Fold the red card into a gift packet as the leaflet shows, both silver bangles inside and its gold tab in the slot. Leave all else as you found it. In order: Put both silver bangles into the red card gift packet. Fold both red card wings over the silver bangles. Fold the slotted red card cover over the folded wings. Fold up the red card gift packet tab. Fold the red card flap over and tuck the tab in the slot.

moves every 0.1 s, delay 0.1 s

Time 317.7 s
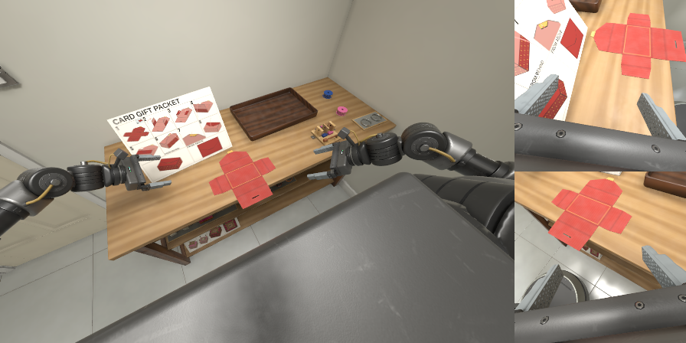C557 R550630342432568527535498594110e644581283 L410640341563557552551520416110e360585244

hold
B500500498
B500500493
B500500485
B500500477
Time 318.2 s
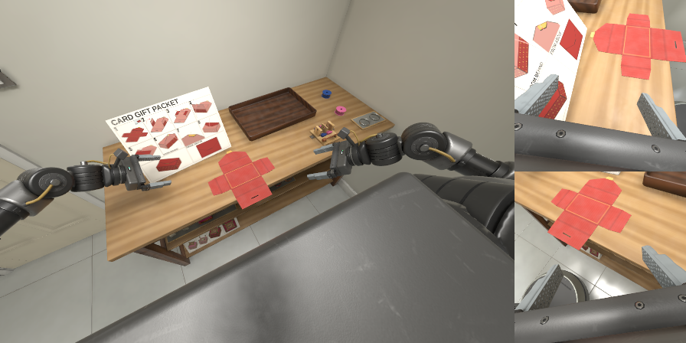C557 R550630342432568527535498594110e644581284 L410640341563557552551520417110e360585243

R501500500 B500500470
B500500464
L501500501 B500500458
R501500499 B500500452
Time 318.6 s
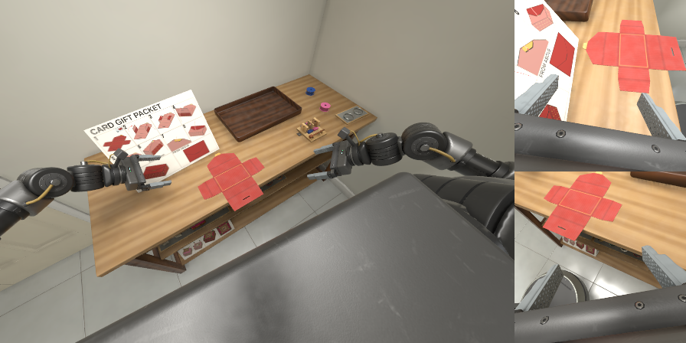C557 R550630342432568527535498594110e643581285 L410640341563557552551520416110e359585241

L501500500 B500500446
B500500440
L501499500 B500500435
B500500431
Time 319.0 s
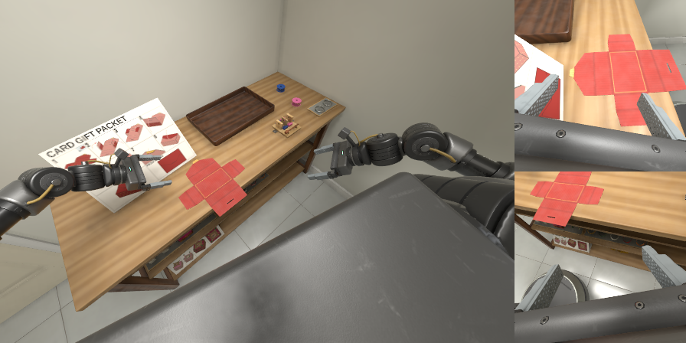C557 R550630341432568527535498594110e643581286 L410640342563557552551519416110e359585241

B500500426
B500500422
R501500500 L501500500 B500500421
B500500418
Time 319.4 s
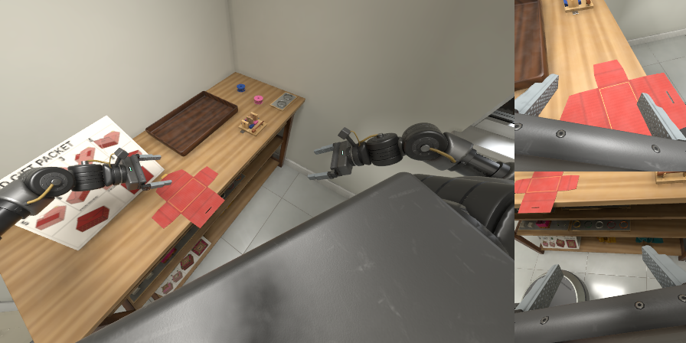C557 R550630341432568527535498594110e642581287 L410640342563557552551519416110e359585240

B500500417
B500500415
B500500415
B500500416
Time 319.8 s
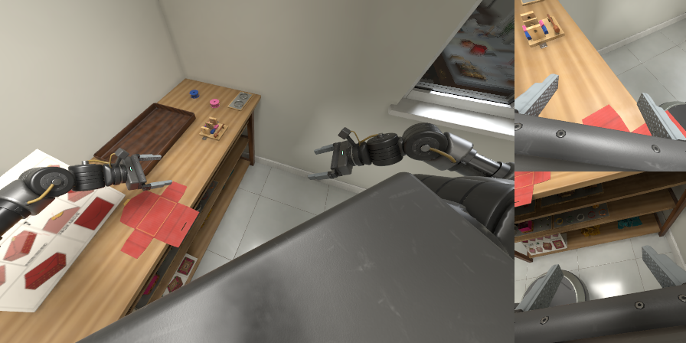C557 R550630342432568527535498594110e642581287 L410640342563557552551519416110e359585239

B500500417
B500500417
B500500420
B500500423
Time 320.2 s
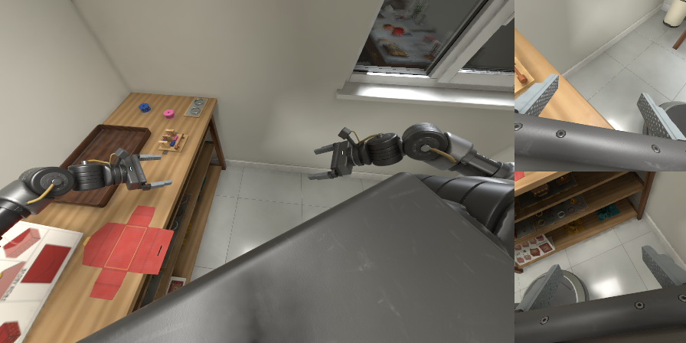C557 R550630341432568527535498594110e644581282 L410640342563557552551519416110e360585244

B500500426
B500500430
B500500435
B500500440
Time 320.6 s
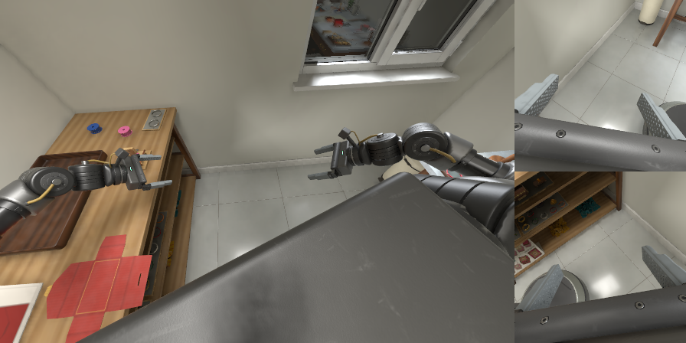C557 R550630341432568527535498594110e642581286 L410640342563557552551519416110e359585241

L499500499 B500500445
B500500451
R499499500 B500500457
B500500464
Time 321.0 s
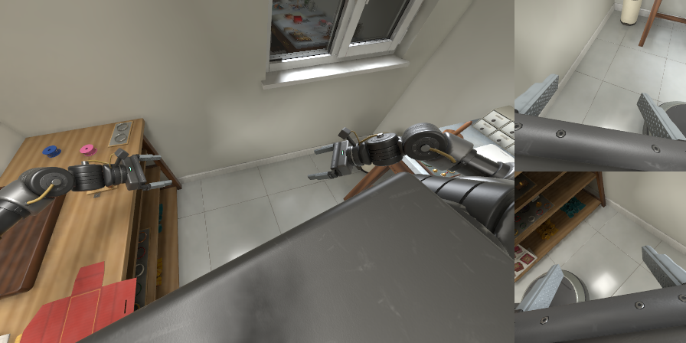C557 R550630341432568527535498594110e644581282 L410640342563557552551519416110e360585244

R499500500 B500500471
L499500499 B500500478
R499500500 B500500486
L498500499 B500500493
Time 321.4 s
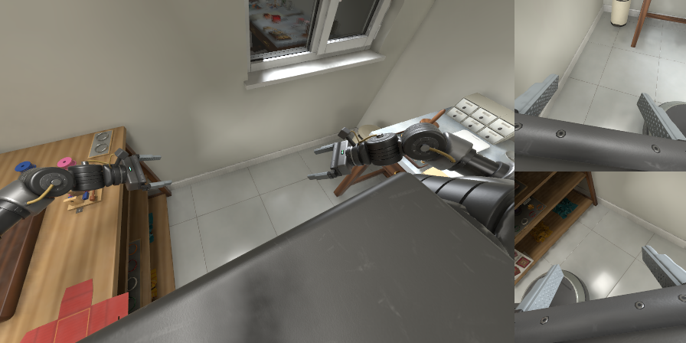C557 R550630342432568527535498594110e644581283 L410640342563557552551520416110e360585244

B503500498
B512500500
R499500501 B524500500
B535500500
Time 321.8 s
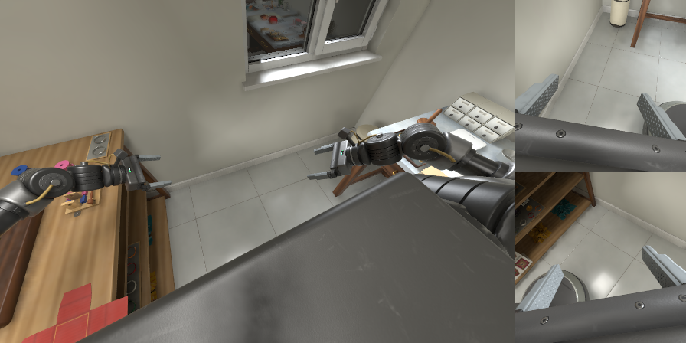C556 R550630342432568527535498594110e644582283 L409639342563557553551520417110e359585244

B545500500
B554500500
B560500500
B564500500
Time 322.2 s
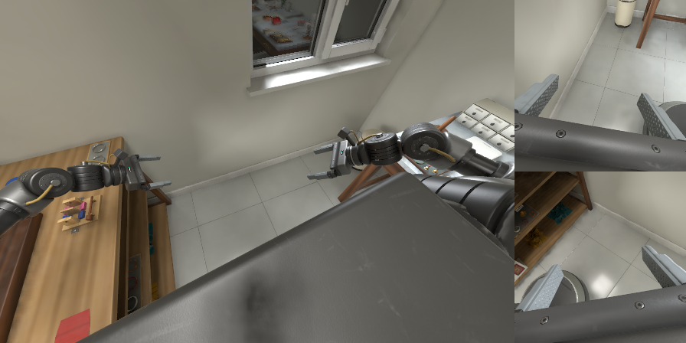C557 R550630342432568527535498594110e645581280 L410640342563557552551520417110e361585241

B565500500
B565500500
B563500500
B558500500
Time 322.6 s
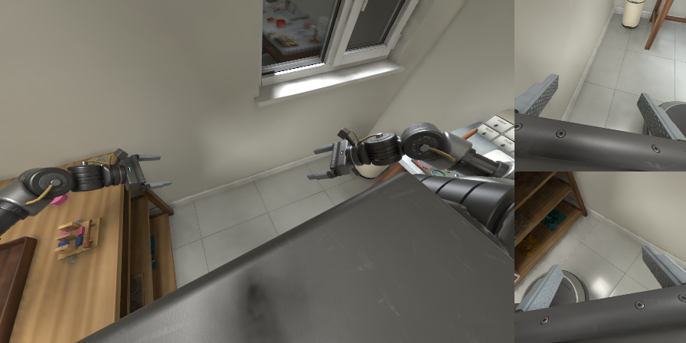C557 R550630342432568527535498594110e646581279 L410640341563557552551519416110e361585240

B550500500
B542500500
B531500500
B520500500
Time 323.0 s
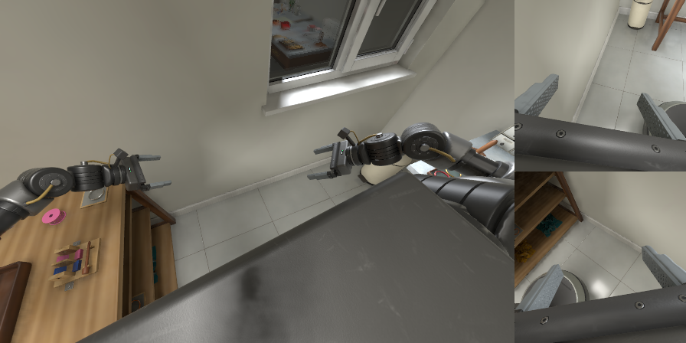C557 R550630341432568526535498594110e645581281 L410640341563557552551519416110e361585241

hold
B501500504
B499500511
B500500519
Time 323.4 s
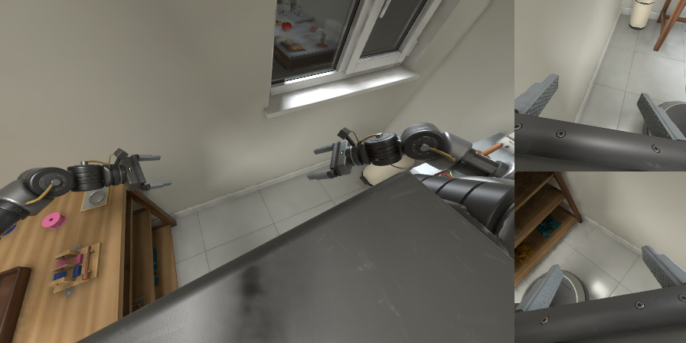C557 R550630342432568527535498594110e644581282 L410640341563557552551520416110e360585245

B500500527
R498500502 L498501501 B500500535
B500500542
R499499499 L499499498 B500500548
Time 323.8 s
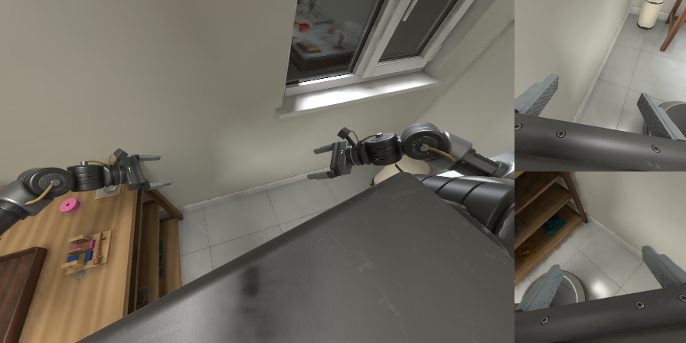C557 R550630342432568526535498594110e645581280 L410640341563557552551519416110e360585246

B500500554
B500500560
B500500565
R499500500 B500500571
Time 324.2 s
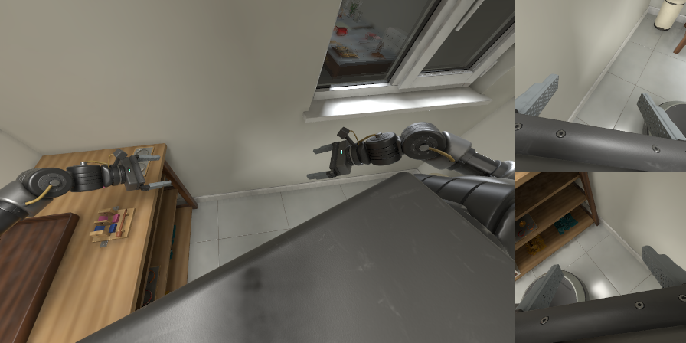C557 R550630342432568527535498594110e646581280 L409640341563557552551520416110e360585247

B500500574
B500500577
L500499499 B500500581
B500500583
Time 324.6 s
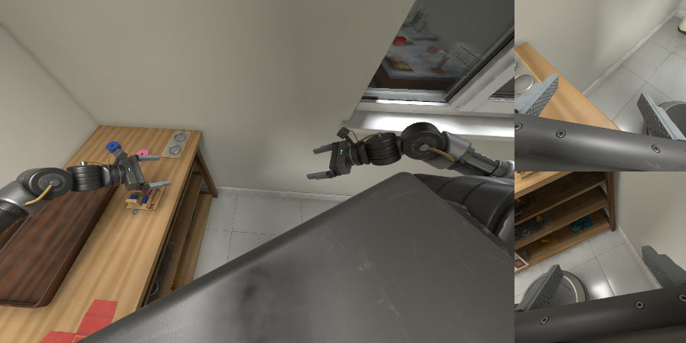C557 R549630342432568527535498594110e646581279 L410640341563557552551520416110e360585248

L499500499 B500500584
B500500583
B500500585
B500500583
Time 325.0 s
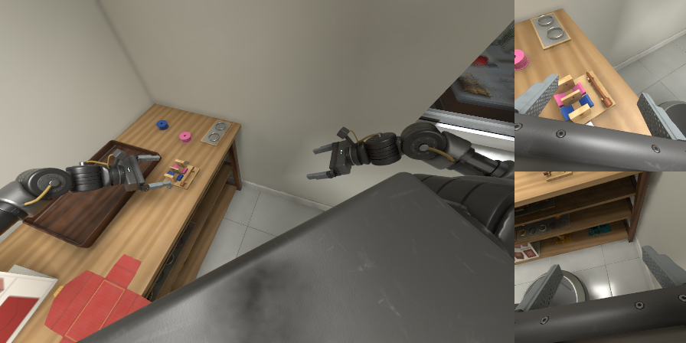C557 R549630342432568527535498594110e646581279 L409640341563557552551519416110e360585248

B500500582
B500500580
B500500575
B500500572
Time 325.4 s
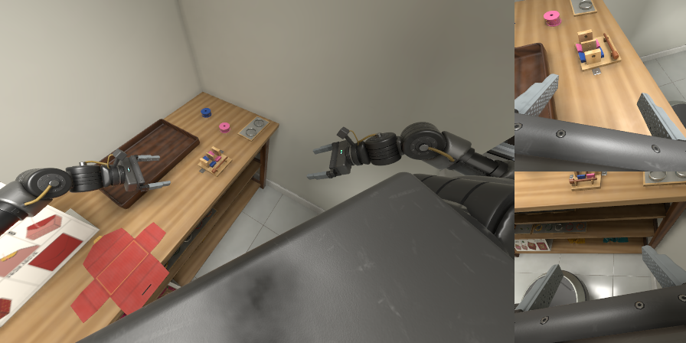C557 R549630342432568526535498594110e646581279 L409640341563557552551519416110e360585247

B500500567
L501500500 B500500562
L501500501 B500500557
B500500550
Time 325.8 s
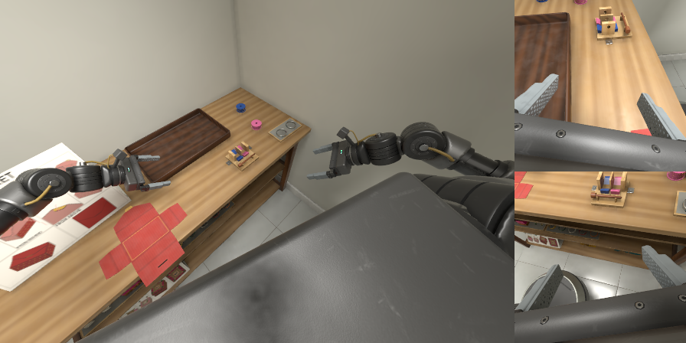C557 R549630342432568527535498594110e644581284 L409640341563557552551520416110e359585243

B500500544
R501500499 L501499500 B500500536
B500500529
R501500500 B500500521
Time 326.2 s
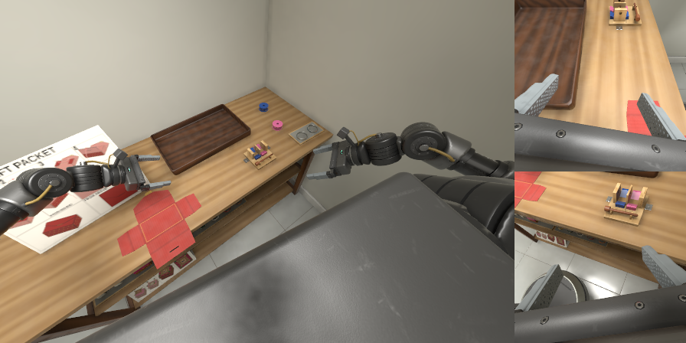C557 R550630342432568527535498594110e644581283 L410640341563557552551519416110e360585244

L501500500 B500500514
R501500500 L501500501
hold
hold
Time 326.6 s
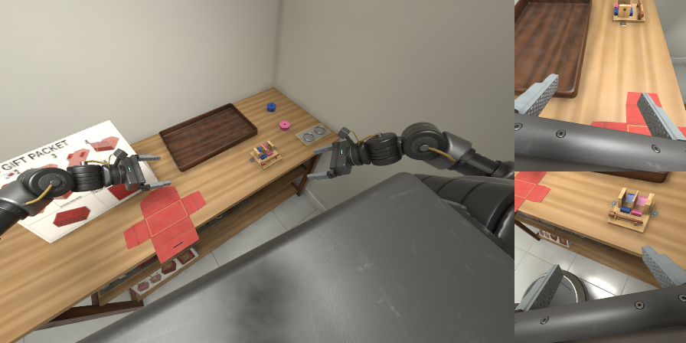C557 R550630342432568527535498594110e644581283 L410640341563557552551520417110e360585244

hold
hold
hold
R503504510499502499497 L499502496498495500500
R508508521498504498490 L499505493496489500495
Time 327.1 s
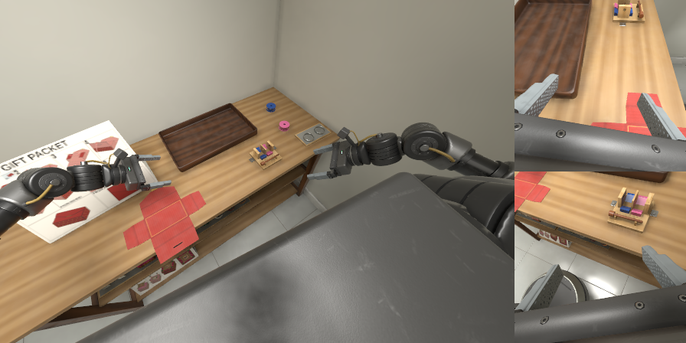C557 R550630342432568527535498594110e644581283 L410640341563557552551520416110e360585244

R513513534497507496500 L498507490494485500500
R515517543496509495483 L498508489493483499493
R516519548496509495500 L498509488493482499500
R516519547496509495494 L498509489493483499497
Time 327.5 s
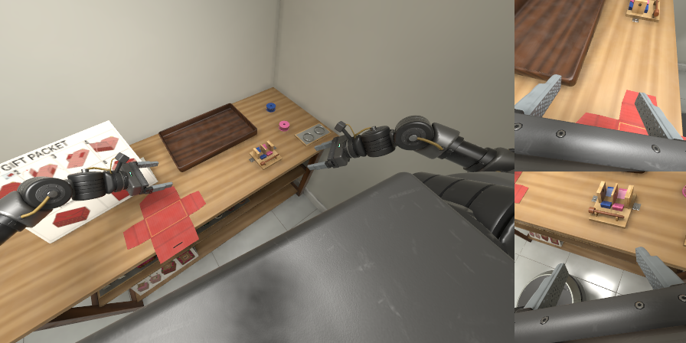C557 R554635355438573529543500590092e642577293 L409642338552562559567513427103e358588237

R516516542497509495500 L498507489494485500500
R516513537498508496500e489499523 L498506491495487500500
R514513534497507496492e486523515 L498506491495488499500
R514516539496508495500e480535517 L498508490494486499500
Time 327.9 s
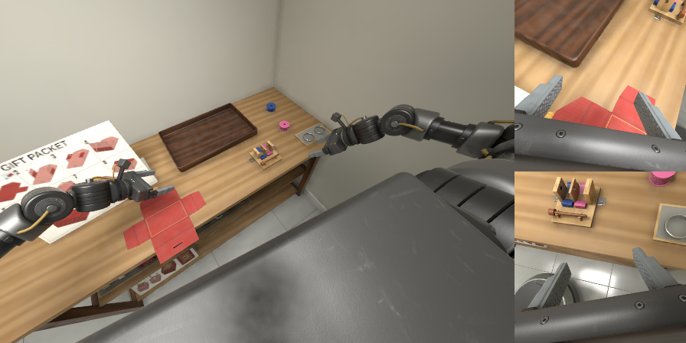C557 R561642373447578533554501584086e639571306 L408646333538567564582506444100e357590232

R516518546496509495494e474534523 L498509489493484500495
R517519549496510495500e470529527 L498511488492482500500
R517519549496510494493 L498511488492482500497
R518519549496510494500 L498513486493482499500
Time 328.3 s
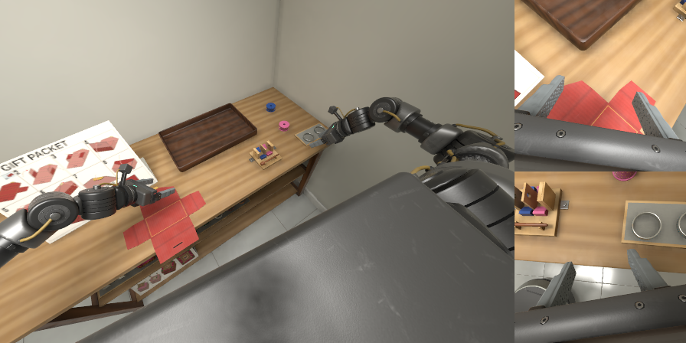C557 R568650392456583534564503577072e628585315 L407650328524573564593501464095e358592231

R518518549496510494493 L498514485493482499497
R517518547496510494500 L498515484492483500500
R516517543497510494500 L498516485492483500500
R513513534498508495500 L498517485493482500500
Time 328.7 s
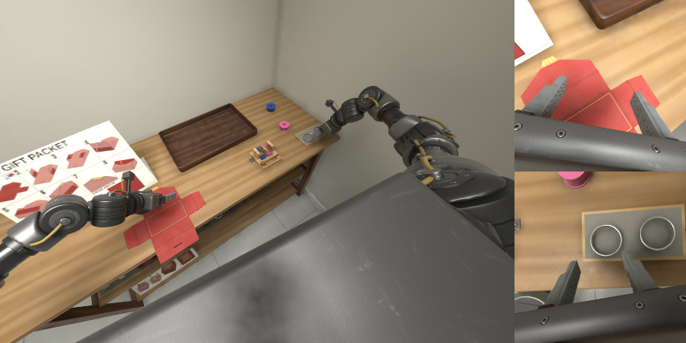C557 R575658412467588534574502567058e611590330 L407655322508580560599497490089e359595232

R509508522499505497500 L498517485493482499495
R505503511 L498516484492482499500
R502501503500501499497 L498515485492482500497
L499516485492482500500
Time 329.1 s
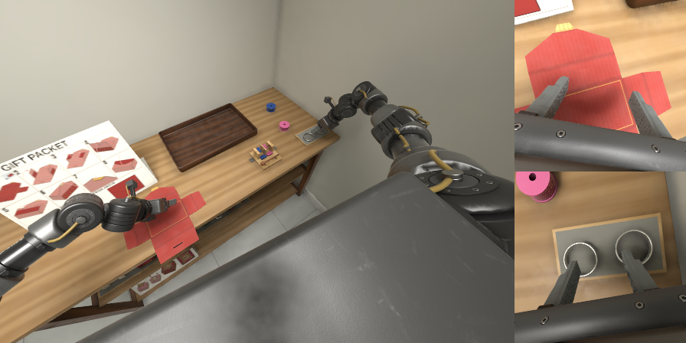C557 R579662422474591533579500561058e599587340 L406663316495586551599496517084e363598237

L499516485493483500500e511500523
L499513487494486500500e507494522
L498509491495489500500e505491520
L499505495497494500500e504494512
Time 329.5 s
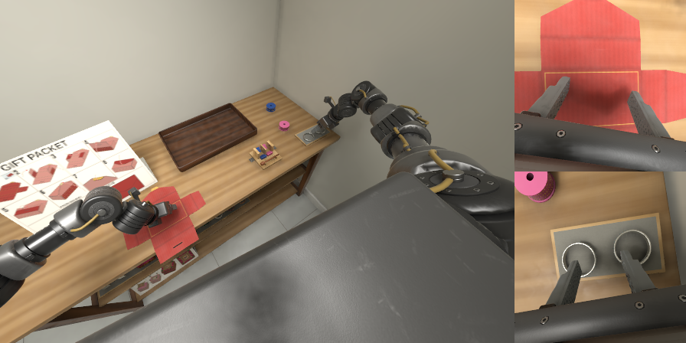C557 R579662423474591533580500561055e599587340 L405669310484590540592499540081e367598245

L500502498
hold
hold
R500506502 L500505499
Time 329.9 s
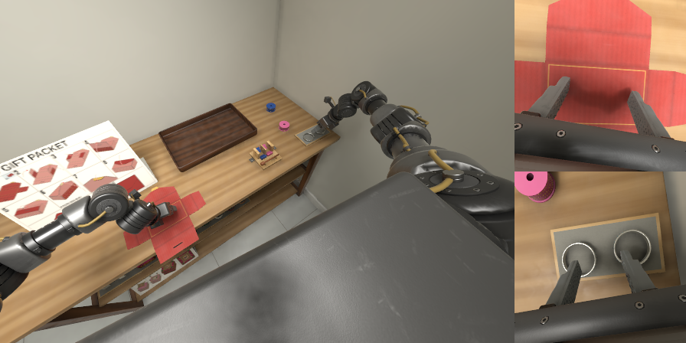C557 R579662423475591534580500561055e599587340 L405670308481591537589500545081e368597248

R499512504500500500503 L500509499
R498516506 L499511499
R497517505500499500500 L500509500
R495519503499499500500 L507505501
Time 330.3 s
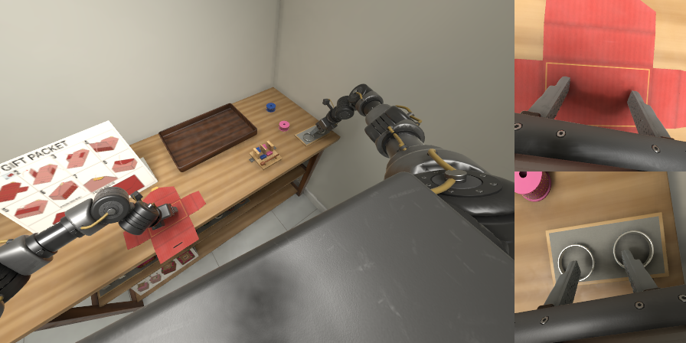C557 R579666424474591533580500561058e594587342 L405673308481591536589500545081e368598247

R499513504500500500460 L515503503
R502505505501500499460e475490513 L524503505e516504521
R503501503500500499460e488494506 L530503506e519497530
R501501501500500500460e496498502 L532503506499500500500e520493533
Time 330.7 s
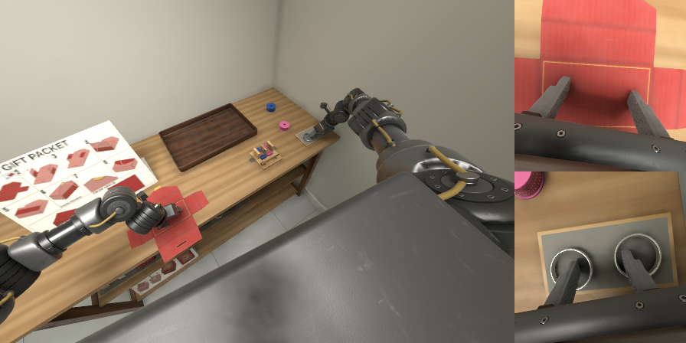C557 R578672426474591533579500561058e582584349 L409674309481591537589500545081e372600251

R500501500499500500466 L529503505e520493530
L523503504e517495524
R499501500500500500500 L516503503e513496518
L510503502e508496512
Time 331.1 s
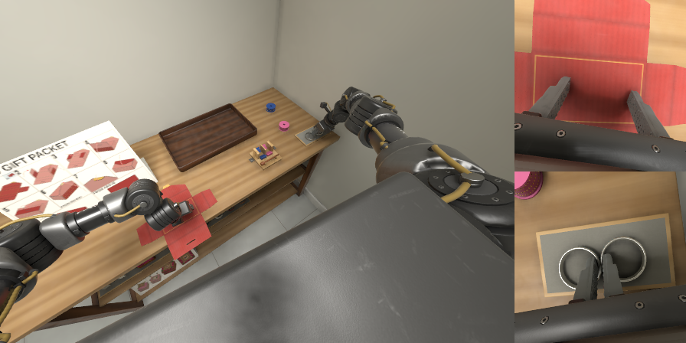C557 R578672426474591533579500562009e580584349 L420674312481591537589500545080e379597263

L507502502e505495509
L502500501e501493506
R499501499e505503498 L499497500e499491506
R497495498499500500500e526509488 L498490500e498484509
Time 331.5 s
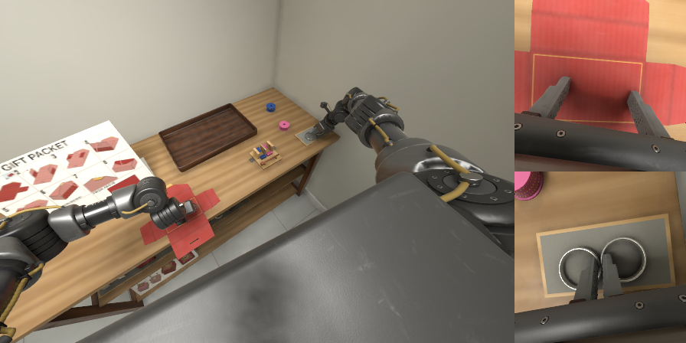C557 R578671426474590534579500561008e581584349 L424674312482591536589500545081e381594267

R496485497e538510482 L499482500500500500492e498477512
R492472492e540507480 L491479494499499499500e491468509
R487460489501500500500e536503481 L477480483497498498485e480459500
R476463481 L465483476495497498500e473454492
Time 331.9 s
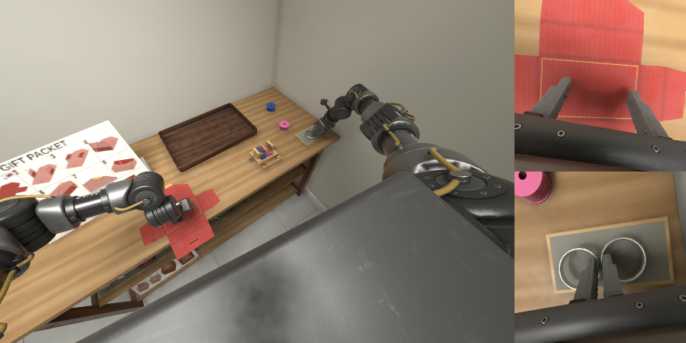C557 R577667425474591533579500561008e594587342 L423669312482591536589500545078e379584270

R464476473 L458487472494496497492e468462479
R458490469 L457490471494496497500e464476466
R456497467 L457490471493496497492e465482460
R455499466 L457490471493496497500e467484456
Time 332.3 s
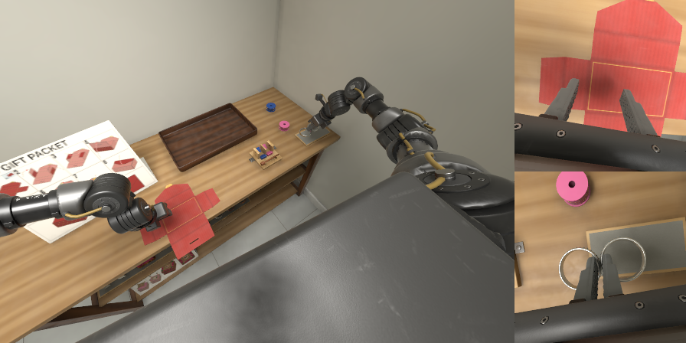C557 R566655416475591534579499561008e604590335 L408662302483594529587500549058e366569262

R455500466500500501500 L457490471494496497493e470484454
R455500467e494509498 L459490472495496497500
R456500467499501500500e494500504 L462491474495496497500
R468499476e496495506 L473494482496497498500
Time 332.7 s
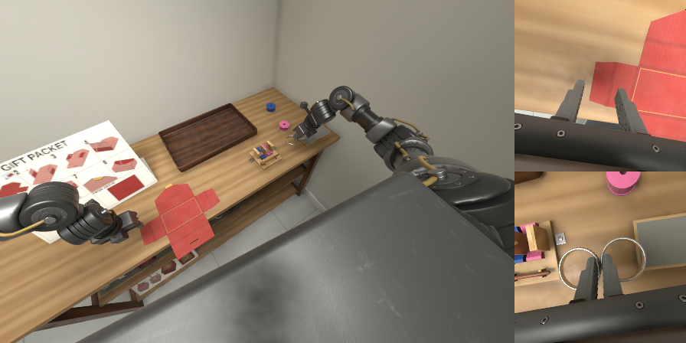C557 R545655400475591534579499561008e603596332 L388657288487597519584501555043e353562243

R485500488 L487497492
hold
hold
hold
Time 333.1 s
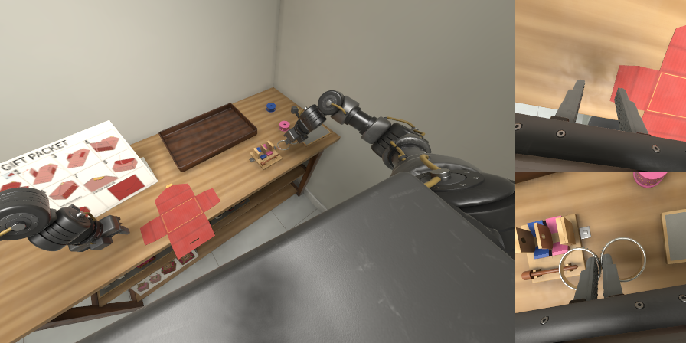C557 R536655393475591534580500560008e602595334 L381656283488598515582501557043e350560235

hold
hold
R499499500 L498501499
hold
